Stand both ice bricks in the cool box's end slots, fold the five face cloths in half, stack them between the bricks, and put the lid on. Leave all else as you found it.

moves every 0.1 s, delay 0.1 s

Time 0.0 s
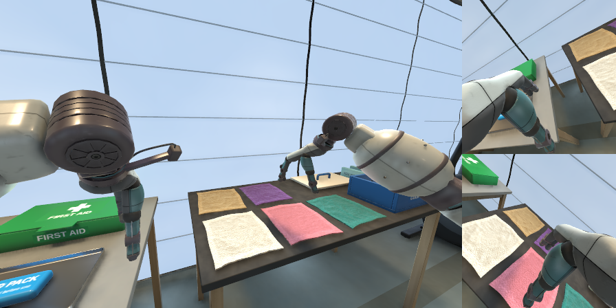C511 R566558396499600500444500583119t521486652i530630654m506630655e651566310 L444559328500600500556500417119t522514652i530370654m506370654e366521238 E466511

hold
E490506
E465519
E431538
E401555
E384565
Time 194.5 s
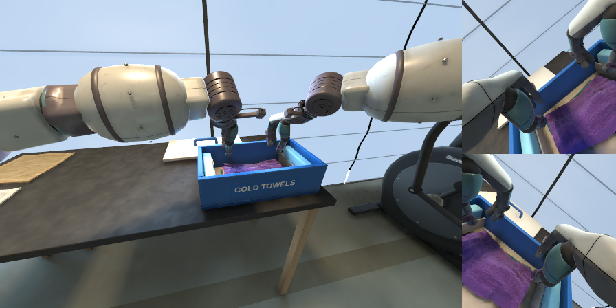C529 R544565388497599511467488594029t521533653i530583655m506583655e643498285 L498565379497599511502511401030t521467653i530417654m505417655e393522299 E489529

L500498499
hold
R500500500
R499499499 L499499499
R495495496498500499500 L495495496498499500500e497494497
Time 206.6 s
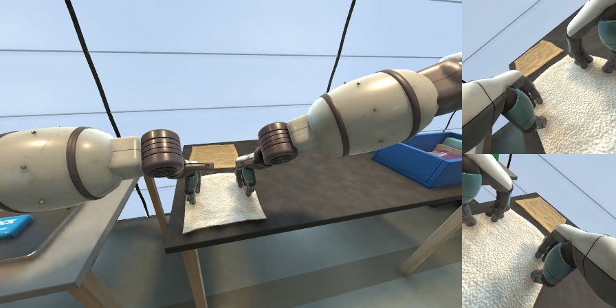C529 R513597361500600501465500594031t521532653i530584655m506584655e622493303 L467597351500600500504500400032t521468653i530416654m505416655e362539276 E489529

R500503500 L500504500
R500503500 L500504500
R500503500 L500504499t501500500
R500503500499500500500 L500504500
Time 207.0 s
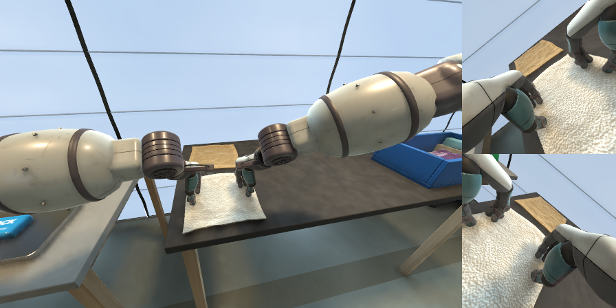C529 R513597361500600501465499594031t521532653i530584655m506584655e622494304 L467597352500600500504500400032t521468653i530416654m505416654e362540276 E489529

L500504500m501500500
R500503500
Rt500499500
Lt501501500
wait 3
Rt500502500i500499500m500499500 Lt501500500
Rt501507499i500496499m500497499 Lt501493499i500504500m500502500
Rt501511498i500493499m500496499 L500505500t501486497i500508498m500504499
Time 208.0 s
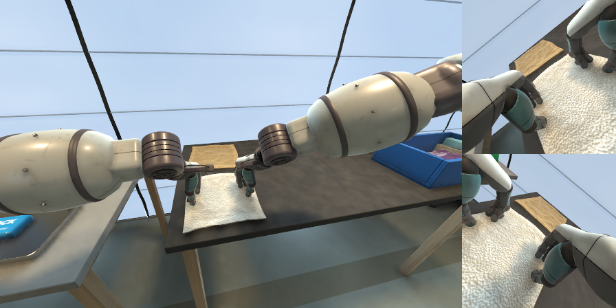C528 R512597361500600500465500594031t521532653i530584655m506584655e622494304 L467598352500600500504500400032t521468653i530416654m506416654e362540276 E489529

Rt501512497i500492498m500496499 L500504500t502481495i500512497m500506498
R500503500t501515496i500489497m500494498 Lt502478493i499515495m500509497
Ri500490498 Lt501486495i499511497
Rt501515495i500487496m500493498 L500503499t501486495i500510497m500508498
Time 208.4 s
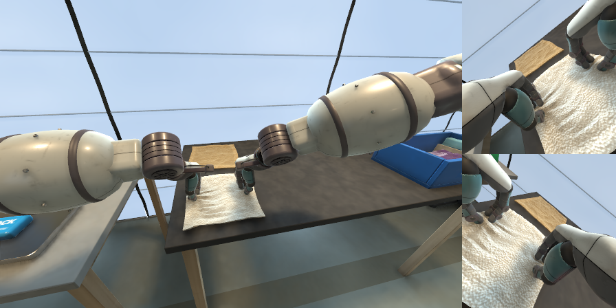C529 R512598361500600500465500594013t522545651i530578653m506580653e622494304 L467598352500600500504500400006t523450649i530427652m506421653e362540276 E489529

Rm500494499 L500503499t501489496
R500502500t500507498i500494498 Lt501491497m500504500
R500503500t500502500i500496499m500498500 Lt500494499i500508499m500502501
Rt499499501i500498500m500499501 L501504499t500499500i500505499m500501501
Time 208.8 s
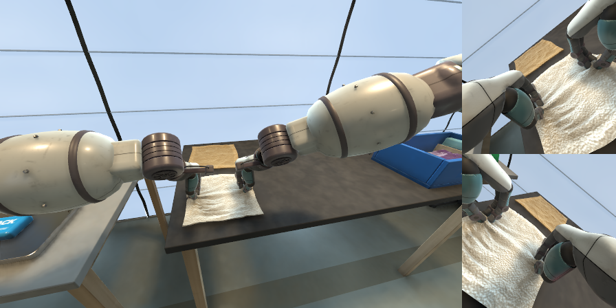C529 R512598361500600500465500594000t523552649i530571652m506574652e622494304 L467598352500600500504500400000t523447648i530427652m506426652e362540276 E489529

Rt499496502i500499501m500500501 Lt499502502i500503500m500500501
Lt499503502
Rt499496502i500500501 Lt499505502i500501500
Rt500502500i500498499m500498500 Lt500499500i500504499m500501500
Ri500497499 L501504499
Rt501509497i500493498m500496499 Lt501491497i500508498m500504500
R501503500t501513495i500490497m501494498 Lt502484494i499513496m500506498
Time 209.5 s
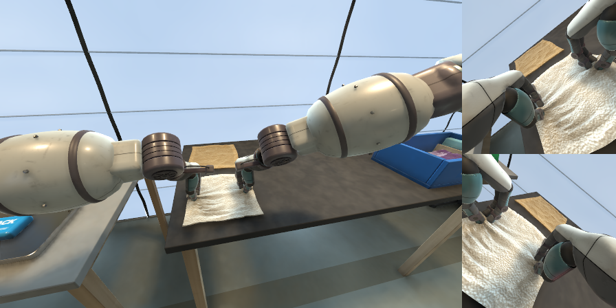C529 R512598361500600500465500594001t523550651i530570653m506573653e622494304 L467598352500600501504501400003t522450651i530428653m506427653e362540276 E489529

Rt502520491i499485494m501492497 Lt502479491i499516494m500508497
Rt502522490i499484493m500492497 L500504499t502478490i499518493m500508497
Lt503477490
R501502500t503521491i500483493 Lm501507498
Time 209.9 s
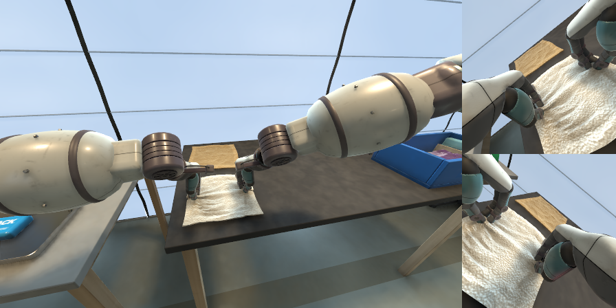C529 R512598361500600500465500594000t522553650i529570653m506568652e622494304 L468598352500600501504501400000t522449651i529428653m506431652e362540276 E489529

Rt503521491i500482493m501495498 Li500519493
Rt503521491 Lt503476489m501507497
Rt503521491m501494498 Li500520492m500507497
Rt503521491i500481493m500494498
Lm500507497
R500502500t503521490i499480492m500493497 L499503499
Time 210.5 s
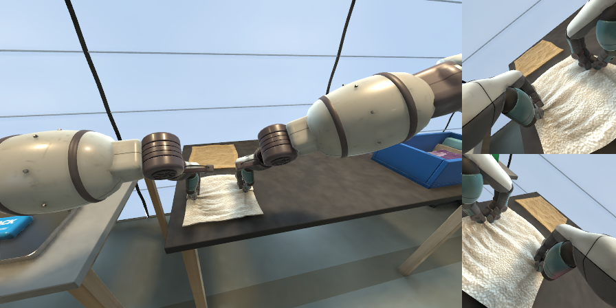C529 R512598361500600500465500594000t522557649i531568654m506567652e622494304 L468598352500600501504501400000t522449651i528429654m506431652e362540276 E489529

R501499500t503518492 L499500499
R501495500 L499496499
R501492500m500494498 L500493499m501507497
R501489500i499481492 L500489499t504475489
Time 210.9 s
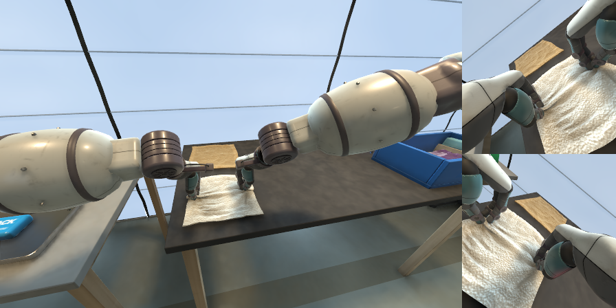C529 R512596361500600500465500594000t520559648i530568654m506565652e622492303 L467596351500600500504500400000t522449651i528429654m506431652e362540276 E489529

R500487500t505518492 L500487500
R500485500m501494497 L500484501
R500483500t504519491 L500483501i501520492
R500481500i497481491 L500481500e500487499
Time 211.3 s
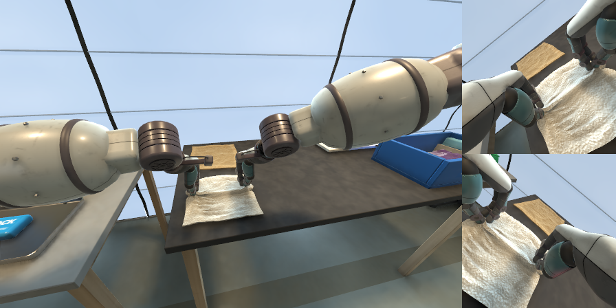C529 R513591361500600500465500594000t521559649i532567654m506565652e622490301 L467591351500600500504500400000t522449651i528429654m506431653e362538276 E489529

R500483500t504519491m500494497 L500484500m500508497
Ri499480491 L500490500
R500498500 Lt503474489
Li498519492m501507497
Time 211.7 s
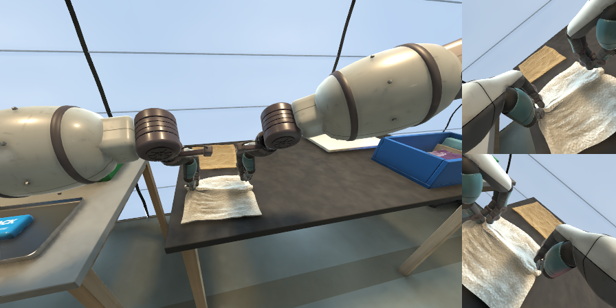C528 R513586361500600500465500594000t520560649i531568654m506565652e623488299 L467586351500600500504500400000t523449651i531431654m505433653e362534276 E489529

Rt504515493i497483493m501495498
Rt502507496i497489495m500498499 Lt503473488i498520492m501508497
Rt501501499i497493497m500500501
Rt500494501i498498499m499502501
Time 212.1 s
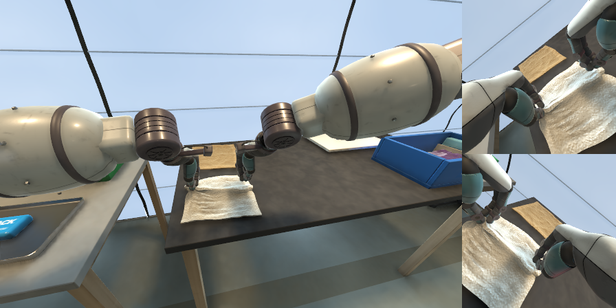C529 R513586361500600500465500594000t521558649i532567654m506565653e623488299 L467586351500600500504500400000t522449652i530431654m506433653e362534276 E489529

Rt500491503i499501501m500503502 L500500500i499521491m501508496
R500501500t500490502i500503501m500505501 Lt503472488
R499502499t500484503i501510502m499511502
R499502499t500480502i500517501m500517501
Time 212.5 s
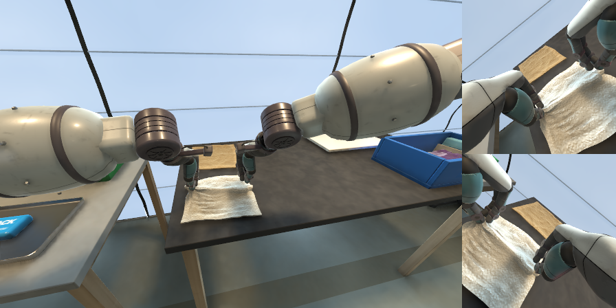C529 R512586361500600500465500594004t520546652i531571655m505571655e623488299 L467586351500600500504500400000t522449652i527430654m506433653e362534276 E489529

R499502499t500481501i499517500m500517500 Lm500509496
R499502499
R499502499t501495500
R499502499 Lt504472487
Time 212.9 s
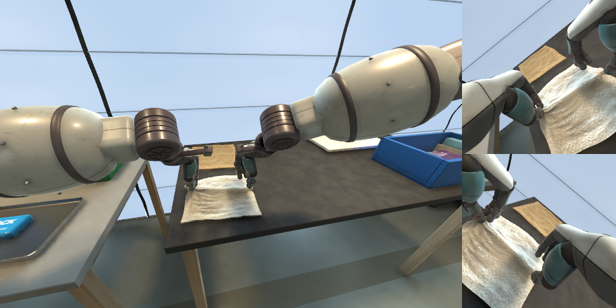C529 R512587360500600500465500594039t520528653i530588655m505588655e623488299 L467586351500600500504500400000t521449652i527431654m506433653e362534276 E489529

R499502499i500500499
R498503499t501501500i500499499m501500500
R498503499
R499503499
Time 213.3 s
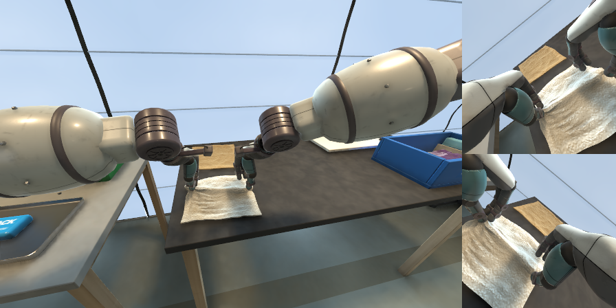C529 R511588360500600500465500594039t521528653i530587654m506588655e622488300 L467586351500600500504500400000t521449652i527431654m505433653e362534276 E489529

R500505499
R500508500
R500512500
R500514500
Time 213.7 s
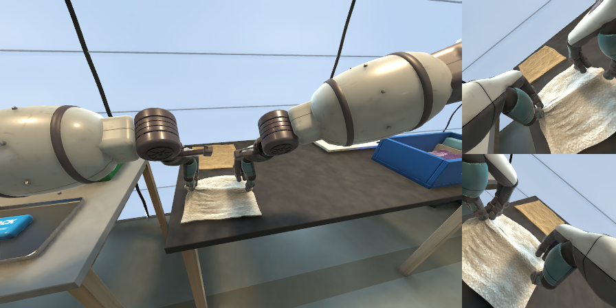C529 R511590360500600500465500594038t521529653i530587654m506588655e622489301 L467586351500600500504500400000t521449652i527431654m505433653e362534276 E489529

R500514499
R500513500
R500510500
R500506500
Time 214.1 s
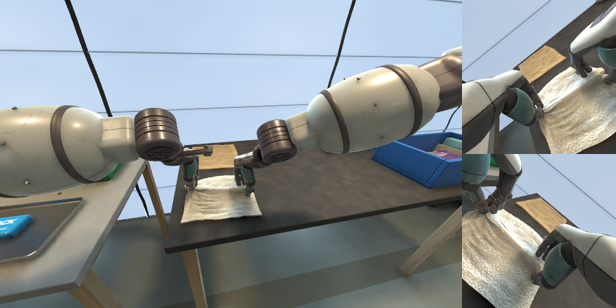C529 R511596360500600500465500594038t521529653i530587654m506588655e621492303 L467586351500600500504500400000t521449652i527431654m505433653e362534276 E489529

hold
hold
hold
R500501500
R500502500
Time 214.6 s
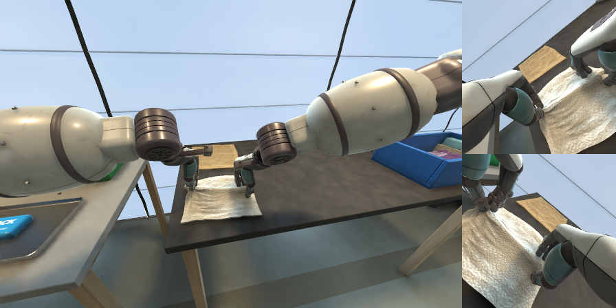C529 R511596360500600500465500594038t521529653i530587654m506588655e621492304 L467586351500600500504500400000t521449652i527431654m505433653e362534276 E489529

R500503500
R500503500
R500503500t500501500i499499500m500499500
R500504500t500505499i499497499m500498499
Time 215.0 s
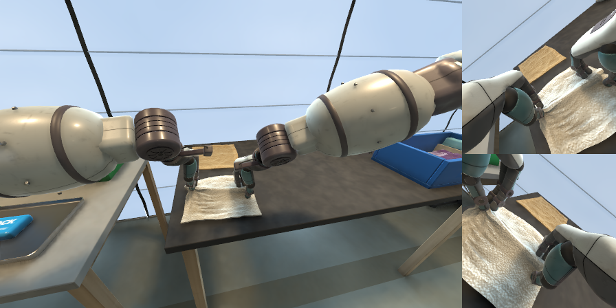C529 R511597360500600500465500594038t521529653i530587654m506588654e621492304 L467586351500600500504500400000t521449652i527431654m505433653e362534276 E489529

Rt501508499i500495499m500497499
hold
hold
Rt500504500m500498500
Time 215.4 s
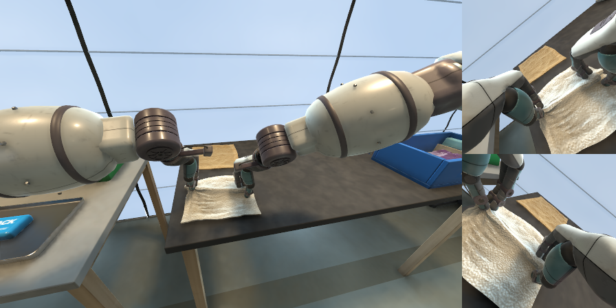C529 R511598360500600500465500594032t522533652i530584654m506586654e621493304 L467586351500600500504500400000t521449652i527431654m505433653e362534276 E489529

Rt500502500i500499500
Rt500501500
Rt500499500
Rm500499500
Ri500500501
Rt500502500i500499500m500498500
Rt500505500i500497500
Rt501510498i500494499m500495499
Rt501517495i500489497m500493498
Rt502524493i499485496m500491498
Rt502516495m500493498
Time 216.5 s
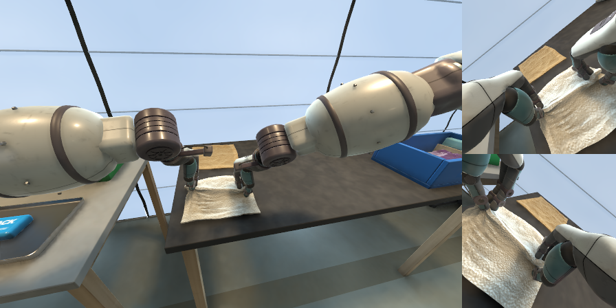C529 R511598360500600500465500594014t522544650i530577653m506580653e620493304 L467586351500600500504500400000t521449652i527431654m505433653e362534276 E489529

Rt501508498
R501502499t500503500i500496500m500497500
R501503500t499498501i500499500m500499501
Rt499496502i501500501
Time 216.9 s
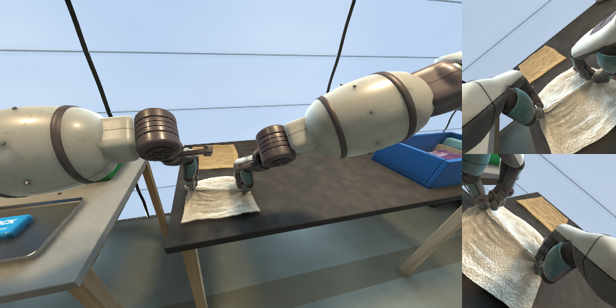C529 R511598360500600500465500594004t523550649i529573652m506576653e621493304 L467586351500600500504500400000t521449652i527431654m505433653e362534276 E489529

Rt499495502
Rt499495502i500502501m500500501
hold
Rt499495501i500504501m500502501
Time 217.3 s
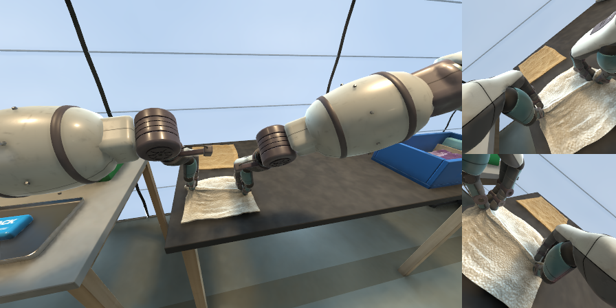C529 R511598360500600500465500594008t523545651i530573653m506575653e621493304 L467586351500600500504500400000t521449652i527431654m505433653e362534276 E489529

Rt499494502i500504502
Rt499493502i501505502m500502501
Rt499498501i500502501m500499501
Rt500502500i500501501m500500501
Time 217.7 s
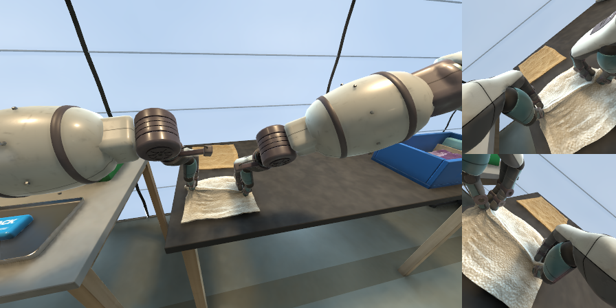C529 R511598360500600500465500594012t522542653i530573653m506576654e621493304 L467586351500600500504500400000t521449652i527431654m505433653e362534276 E489529

R500503500t501511497i500495499m500497499
Rt502519494i500490497m500494498
Rt502523492i500486495m500492497
R501502499
Rt502523491i500484494m500492497
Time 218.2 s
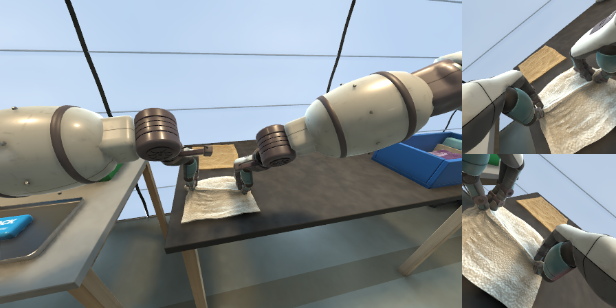C529 R511598360500600500465500594002t523550651i530571653m506572653e621493304 L467586351500600500504500400000t521449652i527431654m505433653e362534276 E489529

R501503499t502524490i499482493
Rt502524489m500492497
Rt502525489i499481493
Rm501492497
Ri500480492m501492497
R501504499t502526489m501491497
